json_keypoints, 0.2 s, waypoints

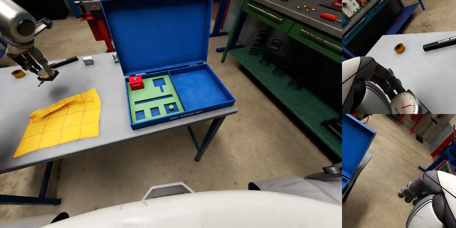R 467 -486 1218, 0 0 -100, 100 0 0, 104, tips 9 -10 133, 25 112 135, 7 113 135, -11 113 131. L 654 454 938, 1 1 -100, -40 -92 -1, 48, tips 13 -17 134, 26 -82 136, 7 -81 135, -11 -46 60. Base. Head -8 54. Camera 127 -10 1270, 58 -8 -81, -14 -99 0
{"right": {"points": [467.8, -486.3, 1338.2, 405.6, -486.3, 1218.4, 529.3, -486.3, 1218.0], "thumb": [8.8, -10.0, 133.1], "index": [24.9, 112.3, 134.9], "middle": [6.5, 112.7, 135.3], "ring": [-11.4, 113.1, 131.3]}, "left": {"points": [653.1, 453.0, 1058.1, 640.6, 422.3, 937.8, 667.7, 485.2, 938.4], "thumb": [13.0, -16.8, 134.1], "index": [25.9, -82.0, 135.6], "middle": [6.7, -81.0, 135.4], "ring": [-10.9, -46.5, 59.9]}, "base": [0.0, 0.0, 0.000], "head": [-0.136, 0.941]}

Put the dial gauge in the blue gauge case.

{"right": {"points": [467.6, -486.5, 1338.2, 405.5, -486.3, 1218.3, 529.2, -486.3, 1218.1], "index": [24.9, 112.2, 134.9]}, "left": {"points": [638.9, 402.1, 1068.3, 629.2, 377.0, 948.3, 649.3, 427.0, 948.3], "thumb": [15.2, -46.5, 127.9], "index": [23.9, -65.3, 132.6], "middle": [6.4, -66.3, 131.3], "ring": [-10.9, -46.3, 60.2]}, "base": [0.0, 0.1, 0.000], "head": [-0.138, 0.939]}
